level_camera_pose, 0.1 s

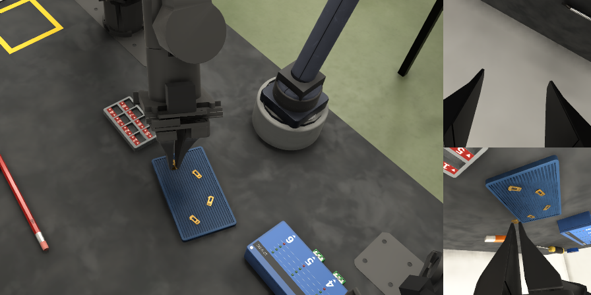R -2 557 368, 11 81 -58, 98 2 20, 6. L 128 461 84, -83 44 -34, 50 35 -79, 75. Camera 1457, 8 82 57, 99 -10 0
R500639342511581442598502520006 L532615271417544466550535421075

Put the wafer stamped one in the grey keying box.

R495638345513586451594505533005
